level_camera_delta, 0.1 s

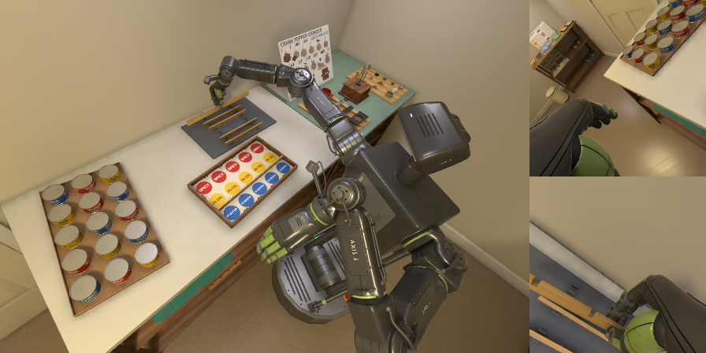R -125 776 984, 18 97 -18, -67 26 70, 2, tips 15 38 124, 24 54 126, 6 56 125, -10 41 57, -21 39 55. L 116 605 252, 0 100 0, 93 0 37, 96, tips 15 12 123, 21 -106 124, 4 -106 125, -13 -107 122, -28 -104 102. Base. Camera 851, 9 80 60, 99 -12 0

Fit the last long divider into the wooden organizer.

R515492461503499503498t501511496i499494498m500496498r499500500l501500500 L501500501500500500500 B500500500
